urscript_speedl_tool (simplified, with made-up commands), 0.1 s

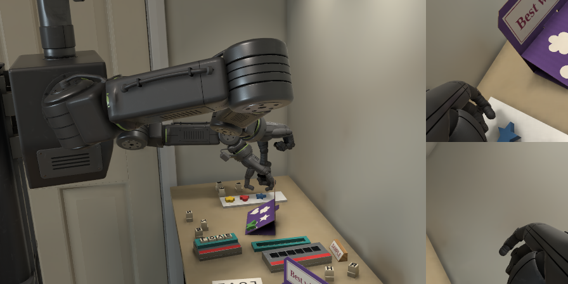R 138 355 1057, 29 93 23, 74 -37 56, 40, tips 13 3 97, 13 76 98, 5 37 62, -9 34 56, -18 33 50. L 119 577 1387, 0 100 1, -95 0 30, 21, tips 14 -16 91, 14 -63 92, 5 -37 62, -9 -34 55, -18 -33 50. Base. Camera 1408, -1 28 96, 100 4 0

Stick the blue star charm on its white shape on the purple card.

right: speedl(in_tool([0.000, 0.000, 0.000, 0.00, 0.00, 0.00]), a=5)
right: rq_move(129)
right: set_thumb([0.000, 0.000, 0.000])
right: set_index([0.000, 0.000, 0.000])
right: set_middle([0.000, 0.000, 0.000])
right: set_ring([0.000, 0.000, 0.000])
right: set_little([0.000, 0.000, 0.000])
left: speedl(in_tool([0.002, -0.004, 0.025, 0.00, 0.00, 0.00]), a=5)
left: rq_move(188)
left: set_thumb([0.000, 0.000, 0.000])
left: set_index([0.000, 0.000, 0.000])
left: set_middle([0.000, 0.000, 0.000])
left: set_ring([0.000, 0.000, 0.000])
left: set_little([0.000, 0.000, 0.000])
set_base([0.000, 0.000, 0.00])
